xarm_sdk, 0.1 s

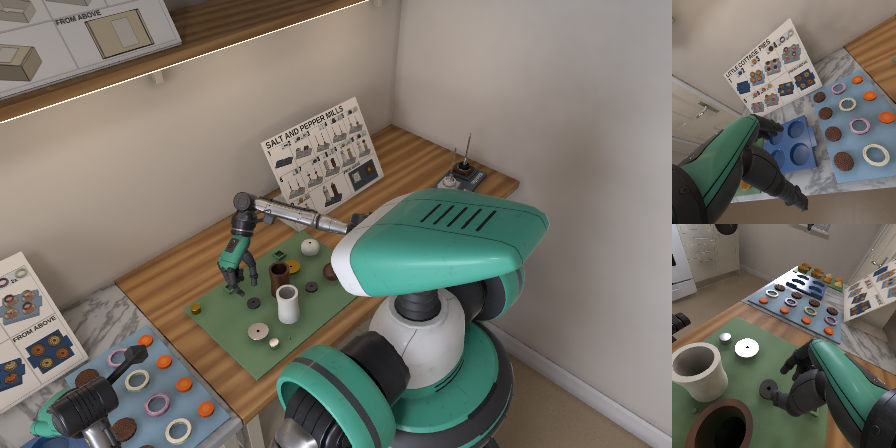R 537 10 68, -35 -3 -94, -8 100 0, 15, tips 15 26 124, 15 69 126, 6 43 74, -10 41 65, -22 39 59. L 342 479 239, 0 0 -100, -96 -26 0, 96, tips 15 12 123, 21 -106 124, 4 -106 125, -13 -107 122, -28 -104 102. Base. Camera -231 482 1037, 52 -55 -65, -73 -69 0
right.set_servo_cartesian([537.2, 9.6, 68.4, -179.9, -20.8, -175.5])
right.set_gripper_position(135)
right.move_thumb(14.8, 25.8, 124.2)
right.move_index(14.9, 68.8, 125.7)
right.move_middle(6.2, 43.2, 74.0)
right.move_ring(-9.6, 40.7, 65.5)
right.move_little(-21.6, 39.4, 59.4)
left.set_servo_cartesian([342.3, 479.4, 239.0, -180.0, -0.2, -74.6])
left.set_gripper_position(850)
left.move_thumb(15.1, 12.0, 123.1)
left.move_index(21.1, -105.7, 124.2)
left.move_middle(4.0, -106.2, 125.3)
left.move_ring(-12.5, -106.9, 121.5)
left.move_little(-28.1, -104.4, 102.2)
base.move(0.0, 0.0, 0.0)

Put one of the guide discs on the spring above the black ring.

right.set_servo_cartesian([537.8, 11.0, 48.5, -179.9, -20.5, -175.5])
right.set_gripper_position(138)
right.move_index(14.9, 67.6, 125.6)
right.move_middle(6.3, 43.4, 73.9)
right.move_ring(-9.6, 40.0, 64.7)
right.move_little(-21.3, 39.2, 58.7)
left.set_servo_cartesian([342.2, 480.3, 238.7, -180.0, -0.2, -74.6])
base.move(-0.1, 0.1, 0.0)
